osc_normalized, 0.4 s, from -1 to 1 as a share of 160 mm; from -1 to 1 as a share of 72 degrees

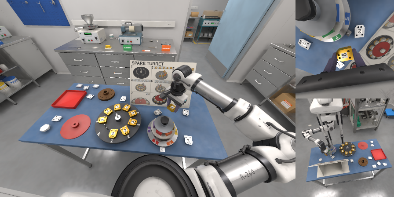R 636 -79 97, 0 1 -100, 65 76 1, 46. Base. Head 8 46. Camera 250 11 554, 69 10 -72, 14 -99 0

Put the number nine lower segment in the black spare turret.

[-0.214, 0.468, 0.203, -0.001, 0.002, -0.256, 0.35, 0.000, 0.000, 0.000, 0.000, 0.000]
